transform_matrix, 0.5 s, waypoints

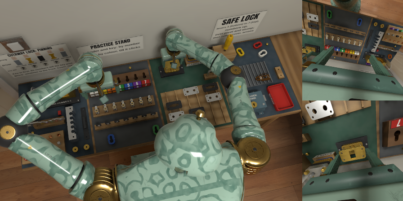R 605 -134 74, 0 -1 -100, 0 100 -1, 75. L 418 202 301, 0 -1 -100, 0 100 -1, 110. Base. Camera -12 98 1258, 35 -7 -93, -21 -98 0
right matrix: -1.000 0.001 0.004 0.605 0.001 1.000 -0.013 -0.134 -0.004 -0.013 -1.000 0.074; gripper: 0.075
left matrix: -1.000 0.002 0.005 0.418 0.002 1.000 -0.010 0.202 -0.005 -0.010 -1.000 0.301; gripper: 0.110
base: 0.000 0.000 0.000

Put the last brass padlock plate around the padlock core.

right matrix: -1.000 0.001 0.004 0.605 0.001 1.000 -0.013 -0.134 -0.004 -0.013 -1.000 0.041; gripper: 0.066
